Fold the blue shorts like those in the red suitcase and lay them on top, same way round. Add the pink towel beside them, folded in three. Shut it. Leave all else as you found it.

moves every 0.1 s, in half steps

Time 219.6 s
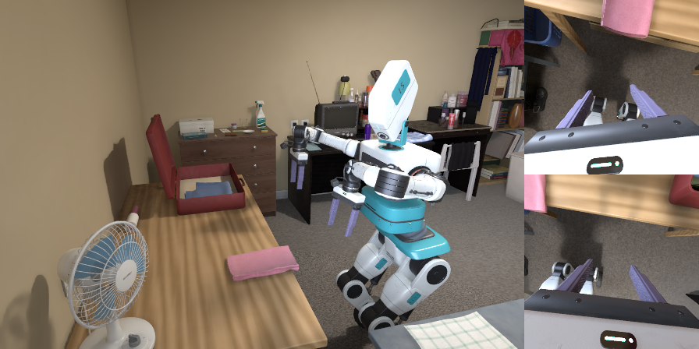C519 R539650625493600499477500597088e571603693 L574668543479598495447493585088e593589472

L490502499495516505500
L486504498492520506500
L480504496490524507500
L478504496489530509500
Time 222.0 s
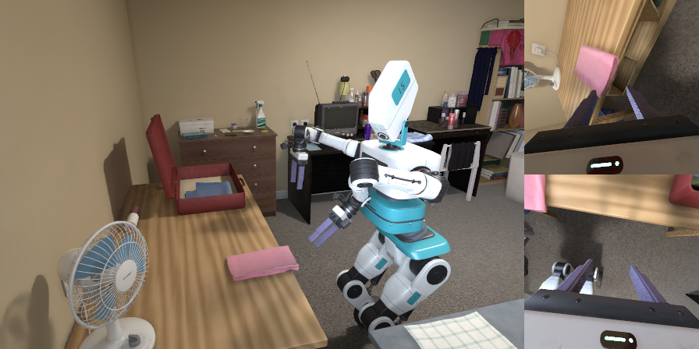C519 R539650625493600499477500597088e571603693 L547680539426564480543569559070e580589497

L478520496474518511500e483516545
L476522495473516513500e483522553
L474522497471514515500
L474522497471512515500
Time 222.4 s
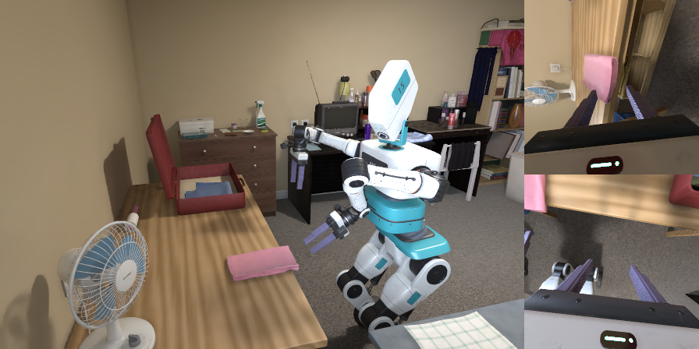C519 R539650625493600499477500597088e572603693 L542685538417551477541583537070e576594509

L474522497471512513500
L468522495471512513500e491542533
L456524494476512512500e492550498
L445524490481510509500e497558468
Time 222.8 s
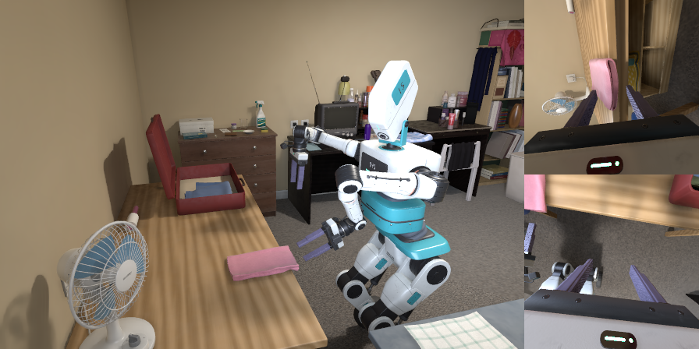C519 R539650626493600499477500597088e572603693 L534690537411538476535592515070e573604515

L446518487488506505500e501542454
L453512489e504524457
L463508491e504516470
L474506495e504512480
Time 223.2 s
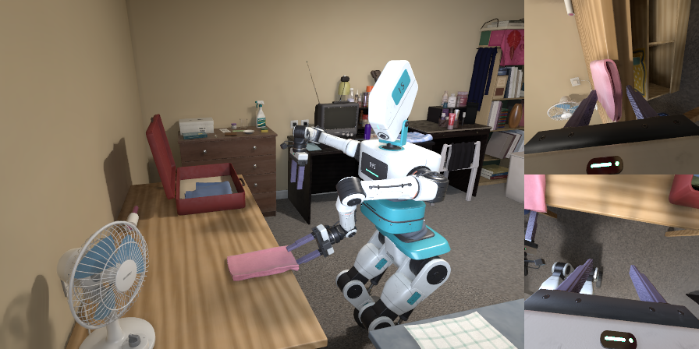C519 R539650625493600499477500597088e572603693 L523693534409534476533594508070e574610506

L486502498e502504486
L496500499500500500500
hold
hold
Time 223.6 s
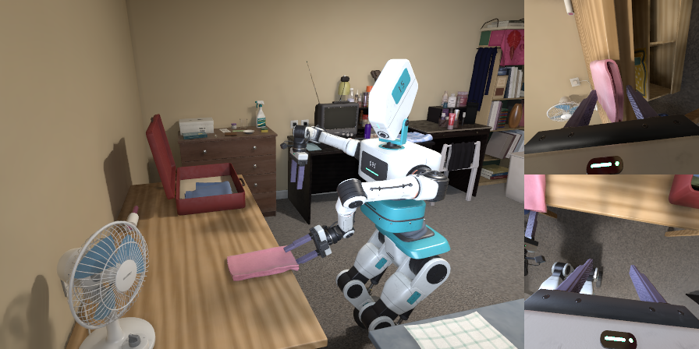C519 R539650625493600499477500597088e572602693 L522694534409534476533594509070e574611505

L498500499500500500460
L498500499500500500460e501506490
L498500499500500500460e501508488
Le502506492
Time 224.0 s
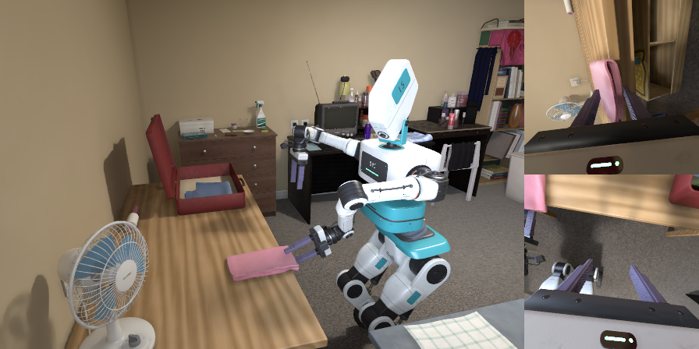C519 R539650625493600499477500597088e572602693 L521694533409535476533594509044e574612503

L499498502500500500460
L500500500500500500466
hold
L500500500
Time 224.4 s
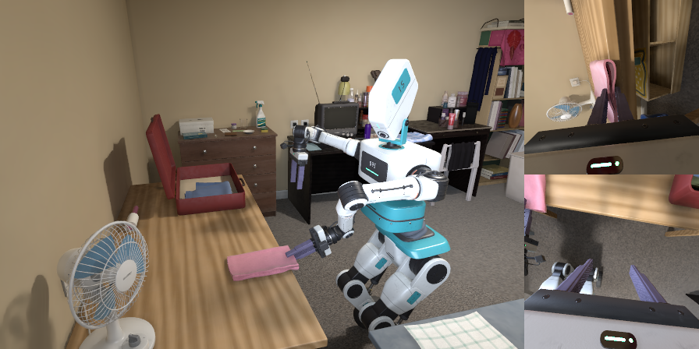C519 R539650625493600499477500597088e572602693 L521694533409534476533594508009e574612503

hold
hold
hold
L500494500
L500484500501500498500e504490478
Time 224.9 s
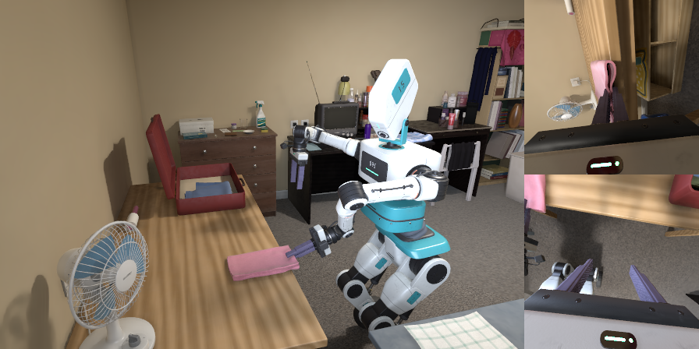C519 R539650625493600499477500597088e572602693 L521693533409534476533594508007e574612503

L498472499503500497500e509486461
L494462500504500495500e513486456
L488452499502500492500e517480447
L483444495502500492500e521476441
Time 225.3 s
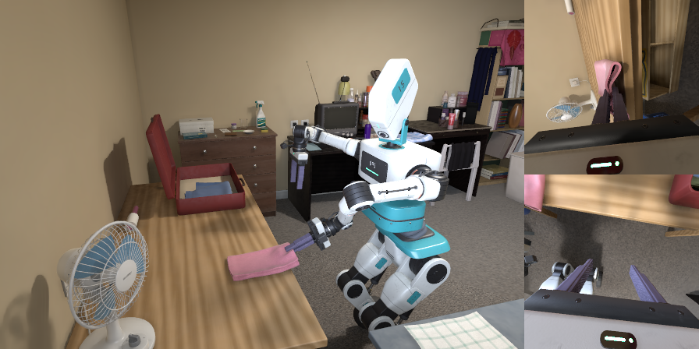C519 R539650625493600498477500597088e572602693 L520685533411539476538592510007e577608493

L481440494503502490500e523462450
L479442494503502488500
L480444496503500488500
L481442494503498488500
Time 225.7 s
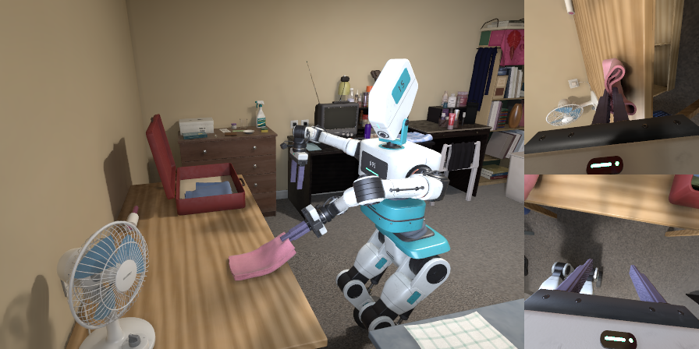C519 R539650625493600499477500597088e572602693 L515672532415547478546588512007e582599485

L481442494503500488500
L479442494504500487500
L479444494504500487500e524450488
L481442494503500488500
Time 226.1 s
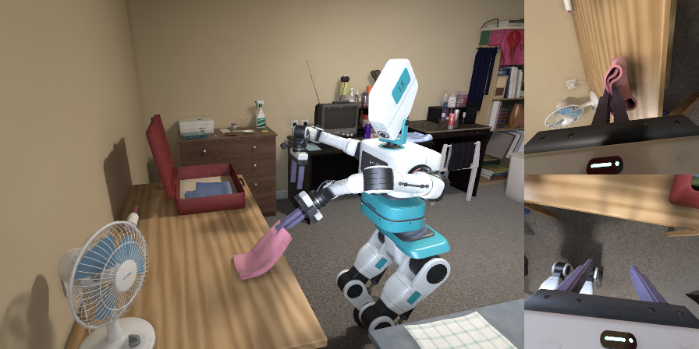C519 R539650625493600499477500597088e572602693 L511659531420556479554583514007e587588481

L483442495503500488500
L483442495504500487500
L481442494503500488500
L481442494503500488500
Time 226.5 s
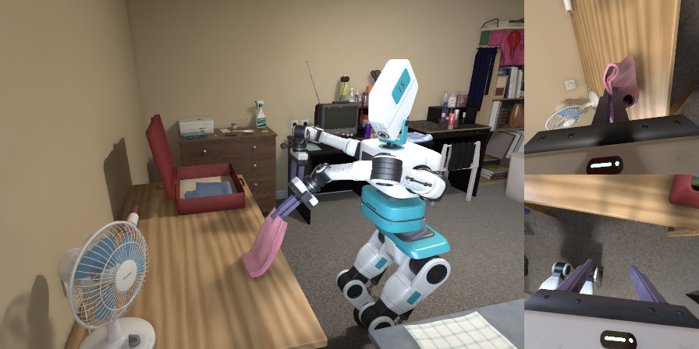C519 R539650625493600498477500597088e572602693 L507646530425563481561578516007e591581479

L481442494503500488500
L481442494501500488500
L483442495501500488500
L487442496503500488500e507476512
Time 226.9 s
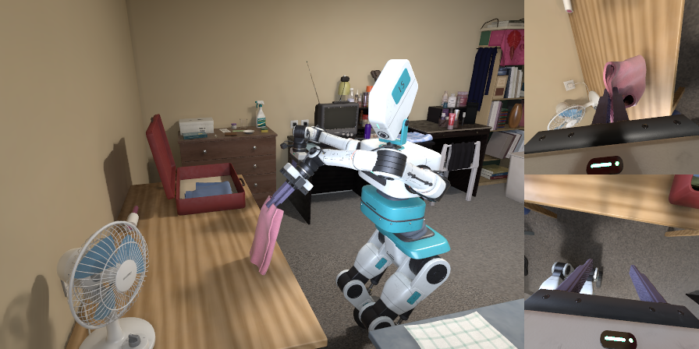C519 R539650625493600499477500597088e572602693 L503633528431570482568571518007e593576480

L488438497503500490500
L490438497503500490500
L490440497503498490500
L492440498503498490500
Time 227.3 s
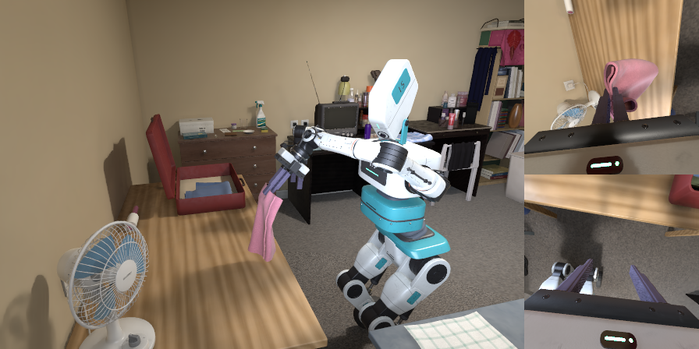C519 R539650625493600499477500597088e572602693 L500619528436575484573566520007e594572484

L494438498501500490500
L496438499503500490500
L496448499503500490500e498480529
L496458499502500492500
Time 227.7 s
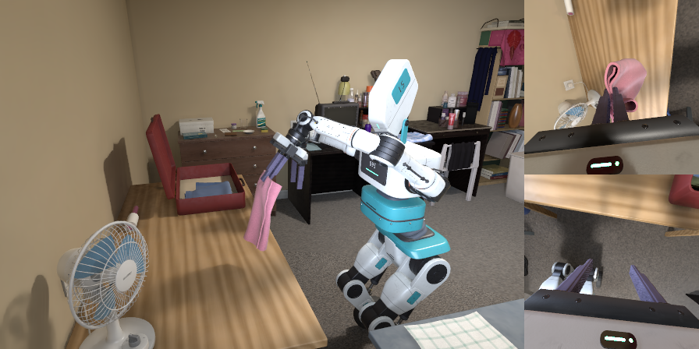C519 R539650625493600499477500597088e572602693 L499606527442580485578559521007e594568489

L496466499501500496500
L498478499501500496500
L500488500
L500496500
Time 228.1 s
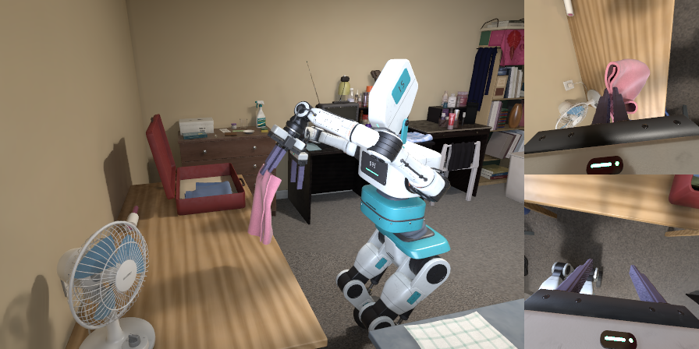C519 R539650625493600499477500597088e572602693 L499601527444582486579557521007e593567492

hold
hold
hold
hold
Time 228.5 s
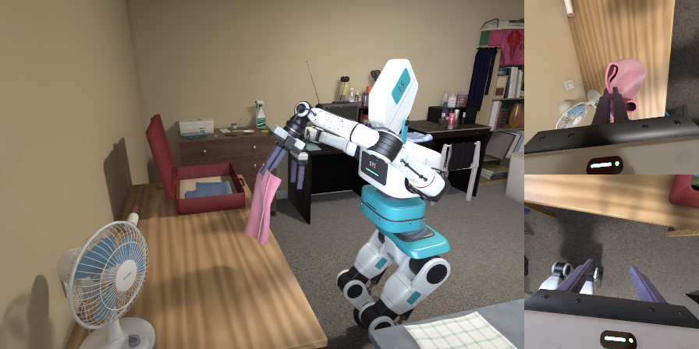C519 R539650625493600499477500597088e572602693 L499601527444582486579557521007e593567492

hold
hold
hold
hold
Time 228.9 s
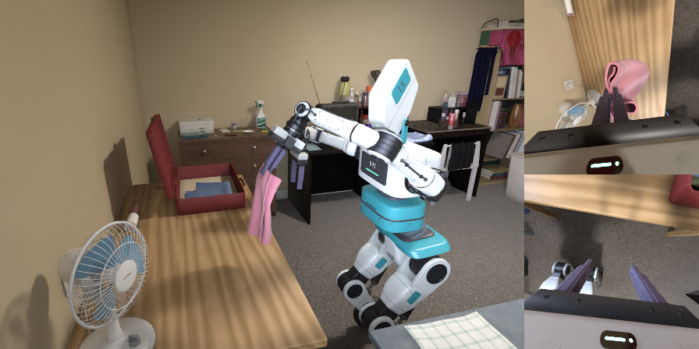C519 R539650625493600499477500597088e572602693 L499601527444582486579557521007e593567492

hold
hold
hold
hold
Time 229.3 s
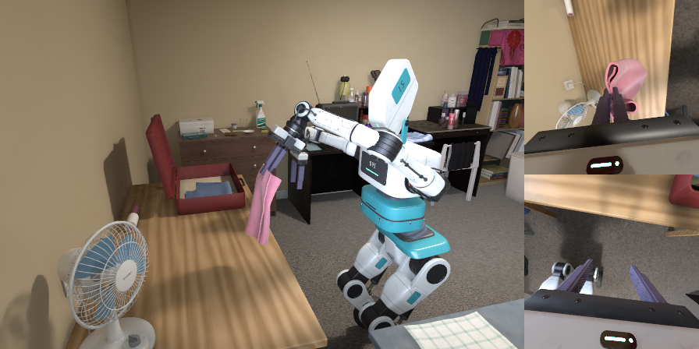C519 R539650625493600499477500597088e572602693 L499601527444582486579557521007e593567492

hold
hold
hold
hold
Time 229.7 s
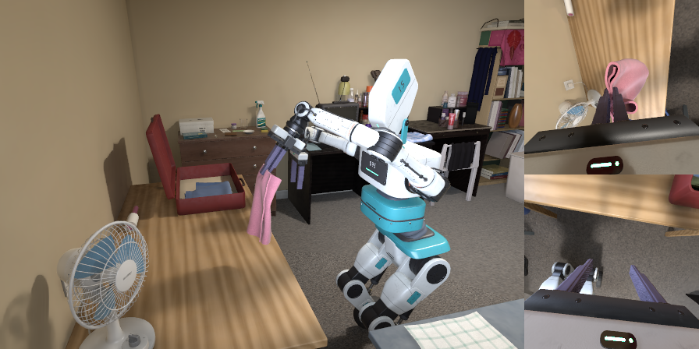C519 R539650625493600499477500597088e572602693 L499601527444582486579557521007e593567492

hold
hold
hold
hold
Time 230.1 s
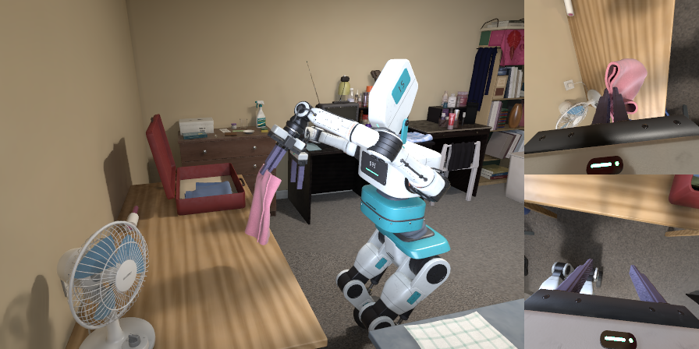C519 R539650625493600499477500597088e572602693 L499601527444582486579557521007e593567492

hold
hold
hold
hold
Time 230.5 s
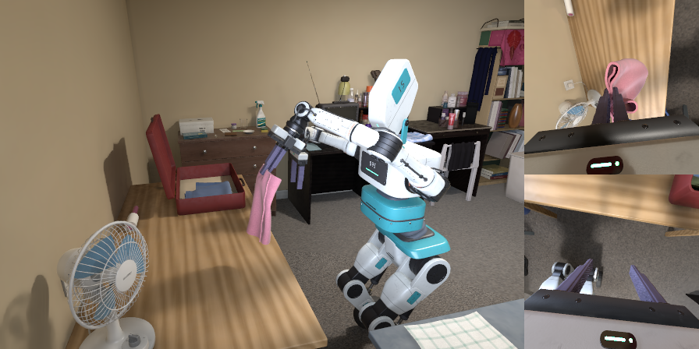C519 R539650625493600499477500597088e572602693 L499601527444582486579557521007e593567492

hold
hold
hold
hold
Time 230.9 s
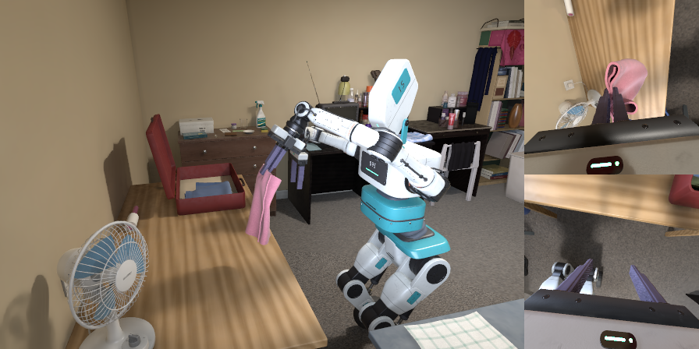C519 R539650625493600499477500597088e572602693 L499601527444582486579557521007e593567492

hold
hold
hold
hold
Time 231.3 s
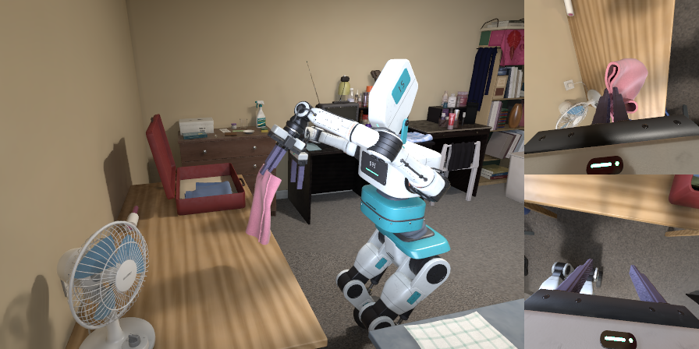C519 R539650625493600499477500597088e572602693 L499601527444582486579557521007e593567492

hold
hold
hold
hold
B501500499
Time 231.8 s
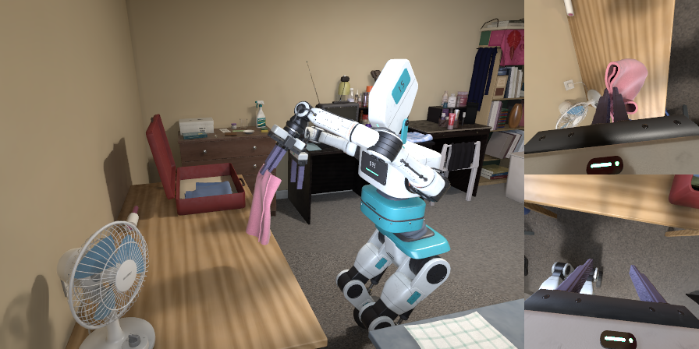C519 R539650625493600499477500597088e572602693 L499601527444582486579557521007e593567492

B501500495
B501500489
B502500482
B503500474
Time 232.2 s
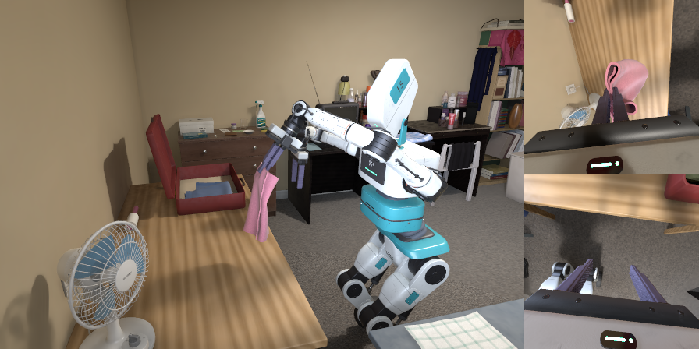C519 R540650630493600499482500598088e575602696 L496601534444582489580557518007e590567494

R499500502 L499500502 B504500467
L499500504 B504500461
B505500455
B505500449
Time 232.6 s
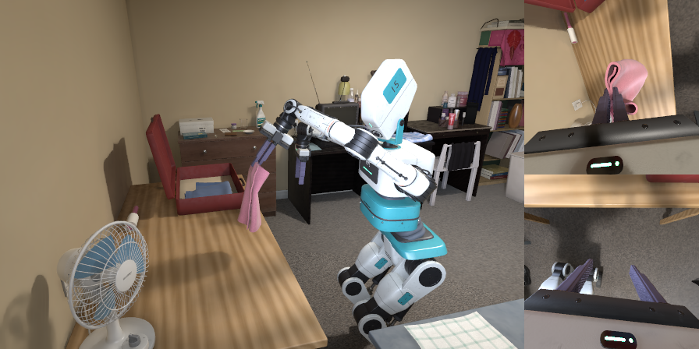C519 R545650643493600500494500600088e587602703 L489601554443582496582557508007e578567502

B506499443
R502500501 L500500500498502499500 B506499438
B507500434
L502500501 B508500430
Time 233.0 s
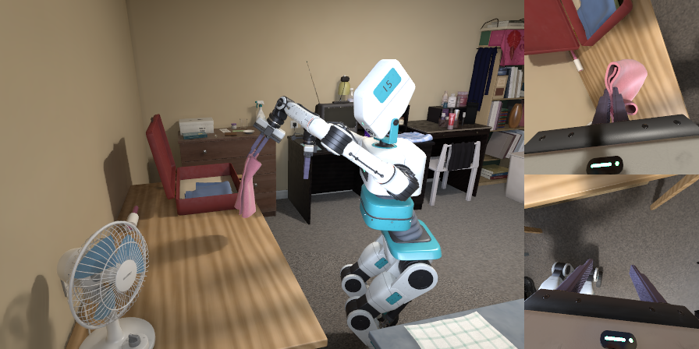C519 R557650663493600501514500599088e609602713 L484601586444582507582557491007e561567517

R500500500 B508499427
B508499424
L501498502 B508500422
B508500420
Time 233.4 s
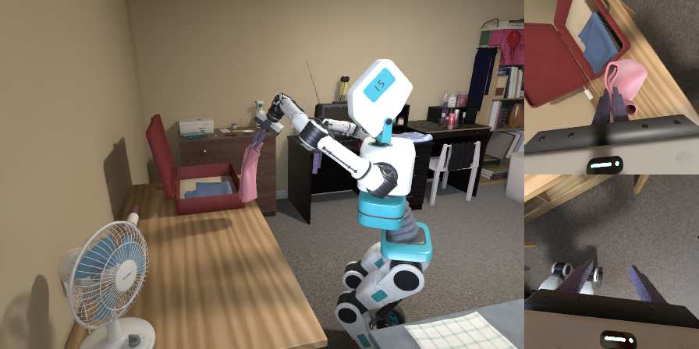C519 R575650682493600503537500593088e637602718 L486601625447582520577557472007e545567540

R500500500 B509499419
B509499418
B509499418
B508499419
